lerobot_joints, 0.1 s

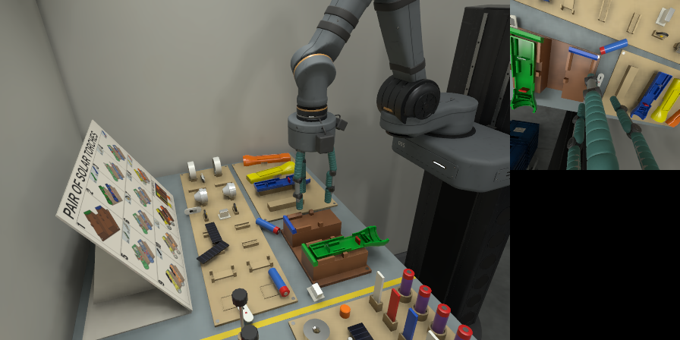R joints -11 10 11 136 -9 39 -68, 459 39 883, 0 0 -100, 86 -51 0, 68. Torso joints 702. Base. Camera 768 639 1324, -25 -84 -48, -95 31 -6
{"j1.pos": -11.1, "j2.pos": 9.5, "j3.pos": 11.2, "j4.pos": 135.8, "j5.pos": -9.4, "j6.pos": 38.6, "j7.pos": -68.0, "grip.pos": 53, "t1.pos": 702.4, "forward.pos": 0.0, "left.pos": 0.0, "turn_left.pos": 0.0}

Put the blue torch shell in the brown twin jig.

{"j1.pos": -3.8, "j2.pos": 10.4, "j3.pos": 11.9, "j4.pos": 135.6, "j5.pos": -10.0, "j6.pos": 37.9, "j7.pos": -75.1, "grip.pos": 53, "t1.pos": 702.5, "forward.pos": 0.0, "left.pos": 0.0, "turn_left.pos": 0.0}
